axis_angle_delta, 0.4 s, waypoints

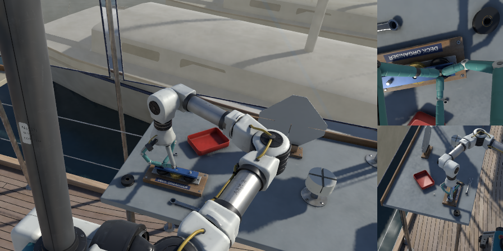R 540 -5 31, 0 1 -100, 68 74 0, 7, tips 0 -8 165, 10 5 167, -9 5 167. Camera -216 -291 855, 77 20 -61, 28 -96 4

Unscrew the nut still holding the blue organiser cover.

position: 0.1 0.0 0.0; rotation: -0.02 0.01 -1.00 23.5; gripper: 1.1; thumb: 0.0 -0.2 0.0; index: 0.3 0.1 0.0; middle: -0.2 0.1 0.0
